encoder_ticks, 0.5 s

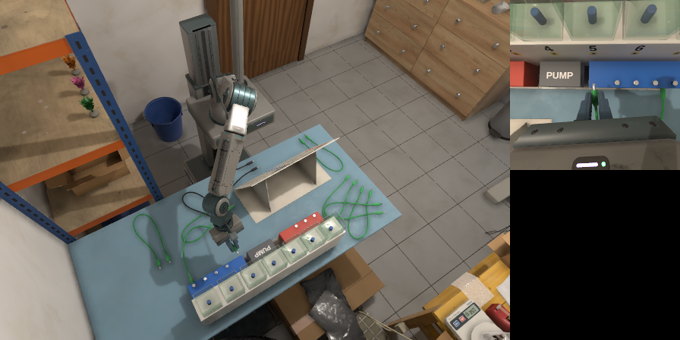R joints 12 49 -29 83 54 44 -71, 661 -293 129, 40 4 -92, 8 -100 0, 11. Torso joints 509. Base. Camera 1020 -444 1266, -45 29 -84, 52 85 2
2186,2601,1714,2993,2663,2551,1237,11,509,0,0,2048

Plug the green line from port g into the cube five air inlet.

2154,2677,1681,2884,2673,2561,1358,0,509,0,0,2048
